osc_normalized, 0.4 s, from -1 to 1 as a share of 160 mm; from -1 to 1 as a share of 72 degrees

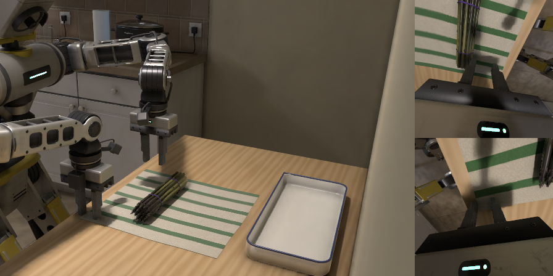R 340 -191 13, 0 0 -100, 98 -18 0, 30. L 436 -17 88, 1 0 -100, -98 18 -1, 35. Base. Camera 790 -996 541, -20 91 -35, 97 23 4

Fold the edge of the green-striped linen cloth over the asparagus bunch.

[0.000, 0.000, 0.000, 0.000, 0.000, 0.000, 0.45, -0.269, 0.414, -0.218, -0.001, 0.003, 0.000, 0.43, 0.000, 0.000, 0.000]
